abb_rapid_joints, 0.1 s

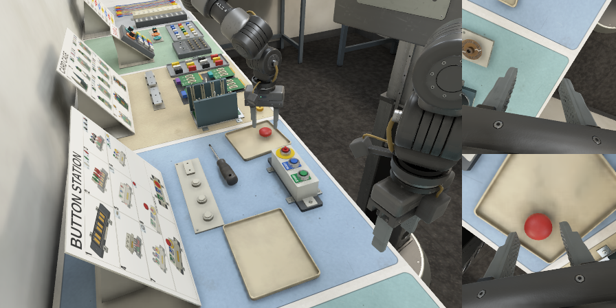R joints 79 33 -120 129 -67 -30 140, 326 -231 49, 0 0 -100, 68 -73 0, 54. L joints 101 40 -118 110 -68 1 -117, 486 292 171, 0 0 -100, -100 10 0, 56. Torso joints 865. Base. Camera 862 434 617, -41 -67 -62, -82 57 -8
T_ROB_R: MoveAbsJ [78.6,32.6,-119.8,129.2,-66.6,-29.6,139.8], vmax, fine, tool0;
T_ROB_R: g_MoveTo 53.5;
T_ROB_L: MoveAbsJ [100.9,39.6,-117.7,109.9,-67.7,1.1,-117.0], vmax, fine, tool0;
T_ROB_L: g_MoveTo 56.5;
Set_torso [865.3];
Set_base [0.0,0.0,0.0];

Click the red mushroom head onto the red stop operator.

T_ROB_R: MoveAbsJ [76.6,32.2,-121.3,126.4,-63.7,-31.4,136.8], vmax, fine, tool0;
T_ROB_L: MoveAbsJ [100.9,39.6,-117.7,110.0,-67.7,1.1,-116.9], vmax, fine, tool0;
Set_base [0.1,0.0,0.0];
